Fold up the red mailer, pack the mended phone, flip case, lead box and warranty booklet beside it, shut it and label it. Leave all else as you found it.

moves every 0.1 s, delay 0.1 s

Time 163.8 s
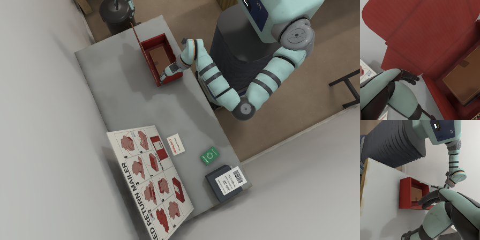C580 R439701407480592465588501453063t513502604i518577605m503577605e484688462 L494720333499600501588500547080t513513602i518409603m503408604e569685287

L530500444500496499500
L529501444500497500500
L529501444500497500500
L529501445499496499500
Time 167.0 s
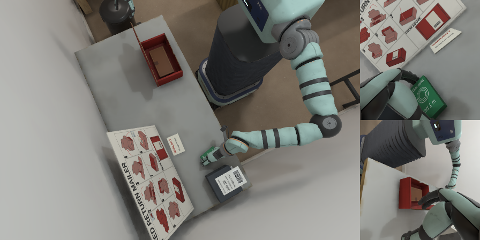C580 R439701407480592465588501453063t513502604i518577605m503577605e484688462 L537738250500600501579500562080t513514601i518409603m503407604e625670275

Lt500498501i500502501m500504501
Lt500493503i500508502m500509501
Lt500489503i500511502m500512501
Lt500490502m500506501
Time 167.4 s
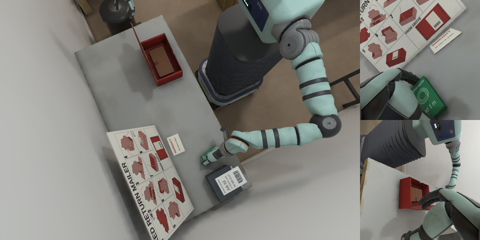C580 R439701407480592465588501453063t513502604i518577605m503577605e484688462 L536738250500600501579500562080t513508604i518416605m503415605e625670275

Lt500492501i500506501m500506501
Lt500500501m500502500
Lt500493502i500509502m500504500
Lt500486503i500512502m500505500
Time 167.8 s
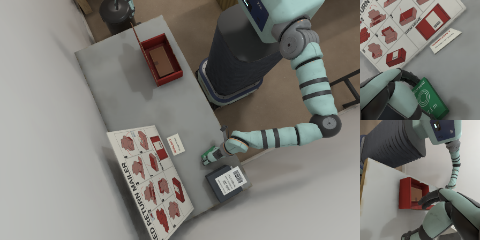C580 R439701407480592465588501453063t513502604i518577605m503577605e484688462 L536738250500600500579500562077t513508604i518419605m503418605e625670275

L501497501i500510501
L501490501t501481503i500513500m500508500
L501482501
L501475501
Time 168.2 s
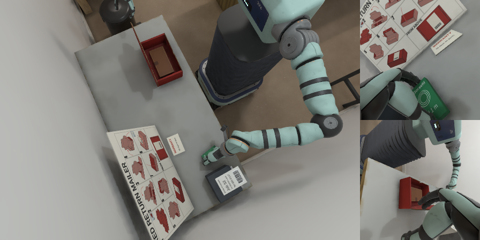C580 R439701407480592465588501453063t513502604i518577605m503577605e484688462 L537735250500600500579500562075t513507604i518420605m503419605e626668276

L501472501t501482503
L500481501
L501492501
hold
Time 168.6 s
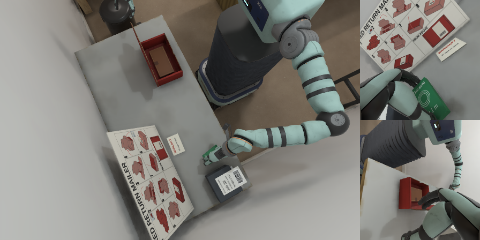C580 R439701407480592465588501453063t513502604i518577605m503577605e484688462 L537727250500600500579500562075t513508604i518420605m503420605e626663276

hold
hold
hold
L492489517500501500500
L483480534500502500500
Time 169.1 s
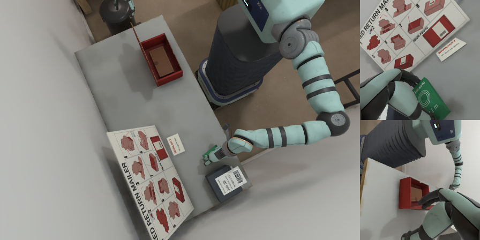C580 R439701407480592465588501453063t513502604i518577605m503577605e484688462 L535726252500600501579500561075t513508604i518420605m503420605e626663276

L477483546500502500500
L474490552500503500500
L472494555500503500500
L472495556500503500500
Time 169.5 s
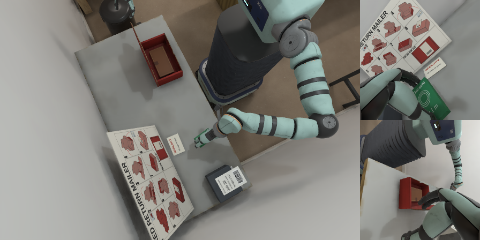C580 R439701407480592465588501453063t513502604i518577605m503577605e484688462 L522721277500600500581500558075t513508604i518420605m503420605e617670274

L472495556500503500500
L472495557501504500500e452519503
L472495557501504500500
L472495556500503500500
